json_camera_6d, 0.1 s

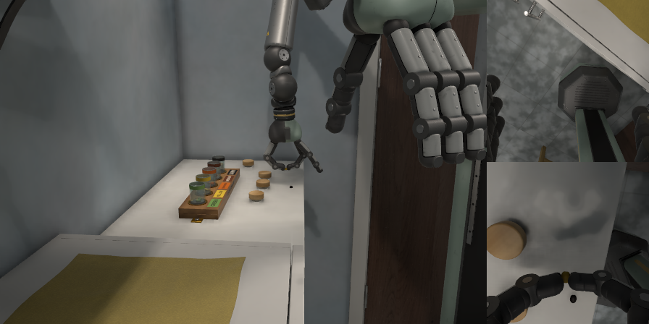R 123 23 1226, 7 96 26, 100 -8 2, 3, tips 0 -13 128, 23 89 139, 0 8 130, -23 90 139. L 130 -30 396, 2 97 25, -41 -22 88, 126, tips 0 76 145, 23 -74 147, 0 -74 147, -23 -74 147. Base. Camera 360, -2 -97 -25
{"right": {"position": [0.123, 0.023, 1.226], "rotation": [-0.042, -0.254, 0.966, 0.997, -0.076, 0.023], "gripper": 0.003, "thumb": [0.000, -0.013, 0.128], "index": [0.023, 0.089, 0.139], "middle": [0.000, 0.008, 0.130], "ring": [-0.023, 0.090, 0.139]}, "left": {"position": [0.130, -0.030, 0.396], "rotation": [-0.911, 0.118, -0.396, -0.412, -0.217, 0.885], "gripper": 0.126, "thumb": [0.000, 0.076, 0.145], "index": [0.023, -0.074, 0.147], "middle": [0.000, -0.074, 0.147], "ring": [-0.023, -0.074, 0.147]}, "base": [0.000, 0.000, 0.000]}

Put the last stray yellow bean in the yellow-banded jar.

{"right": {"position": [0.090, 0.001, 1.194], "rotation": [-0.006, -0.245, 0.969, 0.998, -0.061, -0.009], "gripper": 0.000, "thumb": [0.000, -0.011, 0.127], "index": [0.023, 0.091, 0.138], "middle": [0.000, 0.005, 0.128], "ring": [-0.023, 0.091, 0.138]}, "left": {"position": [0.130, -0.030, 0.396], "rotation": [-0.911, 0.117, -0.396, -0.412, -0.216, 0.885], "gripper": 0.126, "thumb": [0.000, 0.076, 0.145], "index": [0.023, -0.074, 0.147], "middle": [0.000, -0.074, 0.147], "ring": [-0.023, -0.074, 0.147]}, "base": [0.000, 0.000, 0.000]}
